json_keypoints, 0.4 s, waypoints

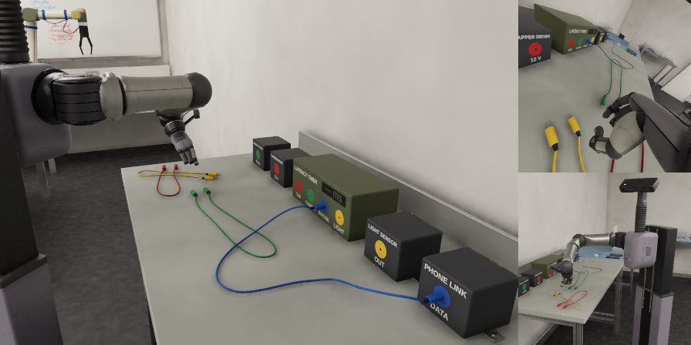R 470 -176 879, 23 -28 -93, -77 -64 0, 9, tips 14 24 91, 15 55 92, 6 36 62, -8 34 55. Base. Camera -584 -866 1292, 86 39 -33, 41 -91 -1
{"arm": {"points": [442.4, -142.1, 990.9, 481.1, -166.2, 878.9, 458.6, -184.8, 878.9], "thumb": [14.5, 23.9, 90.8], "index": [14.7, 55.3, 92.0], "middle": [5.5, 36.3, 61.8], "ring": [-8.4, 33.9, 55.5]}, "base": [0.0, 0.0, 0.000]}

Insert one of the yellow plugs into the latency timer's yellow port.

{"arm": {"points": [475.2, -126.1, 990.8, 498.1, -164.5, 878.5, 469.9, -171.0, 878.7], "thumb": [14.5, 24.0, 90.8], "middle": [5.5, 36.3, 61.9], "ring": [-8.4, 33.6, 55.3]}, "base": [0.0, 0.1, 0.000]}
